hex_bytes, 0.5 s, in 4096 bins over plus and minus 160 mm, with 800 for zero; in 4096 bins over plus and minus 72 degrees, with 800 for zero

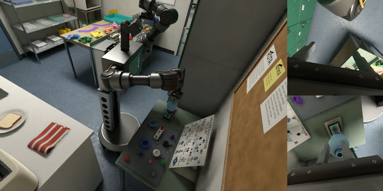R 322 854 832, 1 100 0, -81 1 58, 33. L 68 446 1337, 0 99 15, -97 -4 24, 110. Base. Camera 1807, 6 69 72, 100 -9 0

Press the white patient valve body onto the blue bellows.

D4F73FABF8008097E48E7800800800800800800000800800800
